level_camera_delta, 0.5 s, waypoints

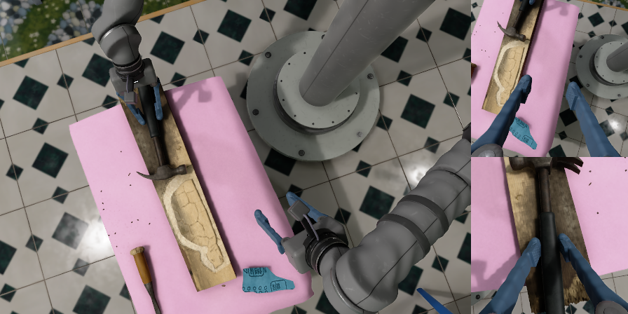R -227 931 215, 8 87 -48, -95 -8 -31, 29. L 85 729 -26, -35 86 38, 87 15 47, 60. Camera 1453, 0 99 11, 100 0 0

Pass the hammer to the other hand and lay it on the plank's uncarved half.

R500500500501500500513 L500500500500500500500
